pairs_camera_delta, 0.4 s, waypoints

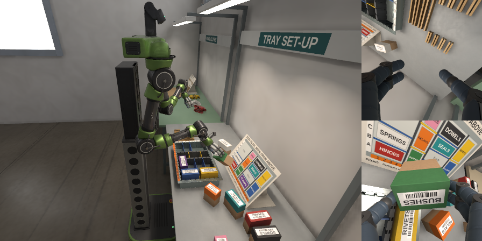R 248 222 1182, 66 75 8, 26 -13 -96, 77, tips 0 -48 145, 12 47 147, -12 47 146. L 83 -140 1747, 37 93 4, -30 7 95, 59, tips 0 39 145, 12 -38 147, -12 -38 146. Base. Camera 1791, 2 -89 -45

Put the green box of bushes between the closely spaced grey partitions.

R: position x=-21 y=-10 z=+25 rotation rx=-12.8 ry=-19.5 rz=-15.8 grip=-15 thumb thumb_x=+0 thumb_y=+22 thumb_z=-2 index index_x=+0 index_y=-18 index_z=-1 middle middle_x=+0 middle_y=-18 middle_z=-1 | L: position x=+0 y=+0 z=+0 grip=+1 thumb thumb_x=+0 thumb_y=+0 thumb_z=+0 index index_x=+0 index_y=+0 index_z=+0 middle middle_x=+0 middle_y=+0 middle_z=+0 | base forward=+0 left=+0 turn_left=+0.0
